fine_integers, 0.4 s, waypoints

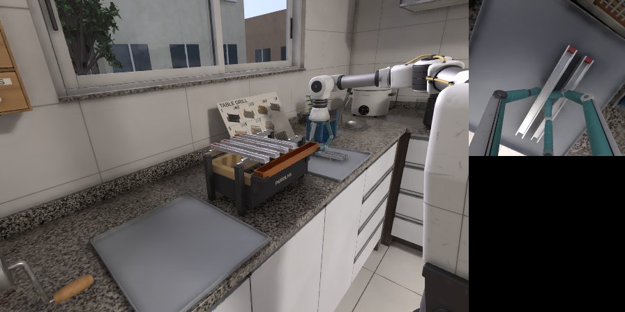R 606 -443 24, 0 0 -100, 14 -99 0, 13, tips 0 -19 199, 6 8 197, -6 8 196. Base. Camera -21 456 421, 77 -54 -35, -59 -80 -7
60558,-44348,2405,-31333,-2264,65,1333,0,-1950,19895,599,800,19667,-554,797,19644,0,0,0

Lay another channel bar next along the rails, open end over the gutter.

60359,-42363,10077,-31283,-2261,52,0,0,-157,19342,-393,-215,19167,445,-319,19148,4,-20,0
